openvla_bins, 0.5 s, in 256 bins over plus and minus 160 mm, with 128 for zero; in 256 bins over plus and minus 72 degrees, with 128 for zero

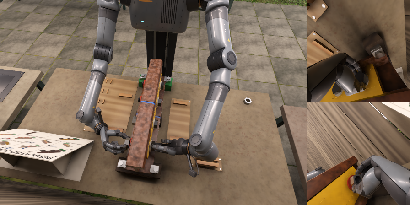R -126 176 686, 99 15 -7, -15 66 -74, 30, tips 16 23 123, 26 69 124, 6 69 125, -14 43 56. L 3 194 681, -99 -13 9, -5 -28 -96, 31, tips 17 -21 123, 25 -68 124, 6 -68 125, -14 -43 56. Base. Camera 795, 0 -51 -86

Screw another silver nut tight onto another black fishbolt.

129 128 128 168 134 125 40 128 128 128 128 128 128 128 128 128 128 128 128 128 128 127 89 123 132 42 128 128 128 128 128 128 128 128 128 128 128 128 128 128 128
